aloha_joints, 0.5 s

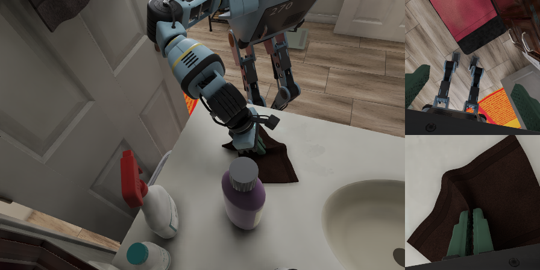R joints -37 120 52 80 125 -59 -50, 593 -411 21, 25 36 -90, 83 -56 1, 5. L joints 149 11 -80 89 121 -105 85, 400 0 265, 0 0 -100, 0 -100 0, 110. Torso joints 394. Camera 870 -619 620, -55 10 -83, 37 92 -13
[2.592, 0.199, -1.393, 1.559, 2.112, -1.831, 1.482, 1.00, -0.640, 2.088, 0.907, 1.399, 2.174, -1.023, -0.868, 0.04, 0.394]

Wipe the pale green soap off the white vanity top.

[2.592, 0.196, -1.393, 1.557, 2.112, -1.831, 1.481, 1.00, -0.608, 1.958, 0.879, 1.312, 2.192, -1.136, -1.056, 0.05, 0.394]
